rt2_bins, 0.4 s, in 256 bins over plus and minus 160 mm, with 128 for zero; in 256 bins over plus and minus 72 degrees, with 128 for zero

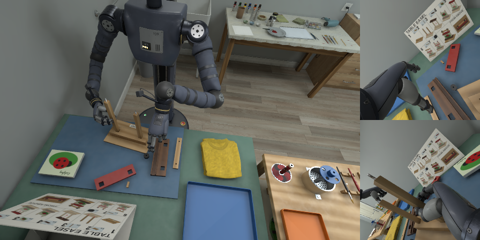R 457 -119 168, 10 99 -3, 99 -11 -5, 14, tips 13 34 123, 22 62 125, 6 63 125, -10 43 56, -21 38 54. L 557 151 243, 0 0 -100, -100 0 0, 96, tips 15 12 123, 23 -106 124, 6 -106 125, -10 -40 66, -21 -39 59. Base. Camera 942 306 922, -60 -8 -80, -22 97 6

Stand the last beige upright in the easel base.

0 128 128 122 128 128 128 255 128 128 128 128 128 128 128 128 128 128 128 128 128 128 128 128 128 128 128 128 128 0 128 128 128 128 128 128 128 128 128 128 128 128 128 128 128 128 128 128
